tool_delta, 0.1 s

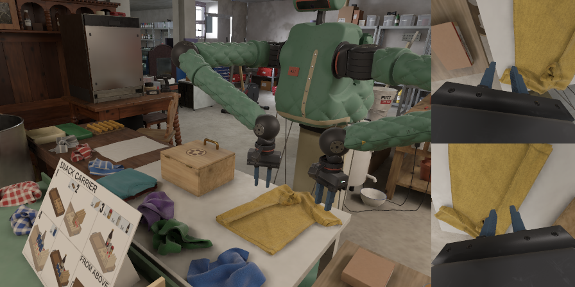R 177 484 916, 1 100 0, -96 1 27, 29. L 353 488 792, -1 100 1, -40 -1 92, 32. Camera 616, 1 35 94, 100 -2 0

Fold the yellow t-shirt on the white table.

R536499504504502516500 L467501509501500506500
